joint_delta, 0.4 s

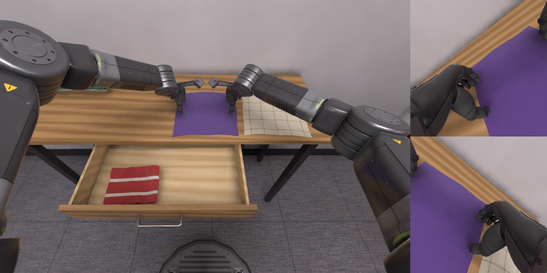R joints 75 22 -82 68 47 -59 55, 652 -102 865, 1 5 -100, 100 1 1, 58, tips 15 11 125, 21 83 125, 4 83 125, -13 84 122, -28 84 109. L joints 103 12 -137 68 77 -32 77, 650 96 865, 0 -5 -100, -100 0 0, 58, tips 15 -10 124, 21 -83 125, 4 -83 125, -13 -83 122, -27 -86 110. Torso joints 297. Base. Head 0 50. Camera 89 0 1381, 61 0 -79, 0 -100 0

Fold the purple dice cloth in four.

R491492497476496519495501t500500500i500500500m500500500r500500500l500501500 L466504536479461483503500t500500500i500500500m500500500r500500500l500500500 T498 B500500500
